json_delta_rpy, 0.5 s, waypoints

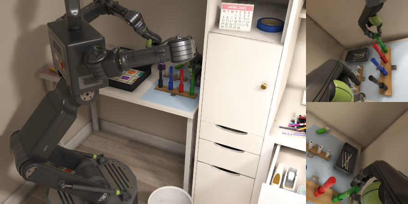R 559 -131 141, 0 0 -100, 91 42 0, 9, tips 15 35 124, 24 60 126, 6 60 125, -10 40 65, -21 39 59. L 438 51 193, 0 -1 -100, -94 34 0, 8, tips 15 -30 125, 15 -64 126, 6 -43 74, -10 -40 66, -22 -40 59. Base. Camera -402 -1419 1006, 41 73 -55, 87 -49 0

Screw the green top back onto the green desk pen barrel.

{"right": {"position": {"x": -0.4, "y": -0.2, "z": -1.2}, "rotation": {"roll": -0.3, "pitch": -0.1, "yaw": -51.5}, "grip": 0.00, "thumb": {"thumb_x": 2.0, "thumb_y": 17.0, "thumb_z": -6.0}, "index": {"index_x": -2.0, "index_y": -9.1, "index_z": -3.4}, "middle": {"middle_x": -0.5, "middle_y": -7.7, "middle_z": -3.6}, "ring": {"ring_x": 0.0, "ring_y": 0.0, "ring_z": -4.3}, "little": {"little_x": 1.1, "little_y": 1.0, "little_z": -4.3}}, "left": {"position": {"x": 0.0, "y": -0.1, "z": 0.0}, "thumb": {"thumb_x": 0.0, "thumb_y": -0.1, "thumb_z": 0.2}, "index": {"index_x": -0.3, "index_y": 0.1, "index_z": 0.0}, "middle": {"middle_x": -0.1, "middle_y": 0.1, "middle_z": 0.0}, "ring": {"ring_x": 0.0, "ring_y": -0.1, "ring_z": 0.1}, "little": {"little_x": 0.2, "little_y": 0.0, "little_z": 0.0}}, "base": {"forward": -0.1, "left": 0.0, "turn_left": 0.0}}
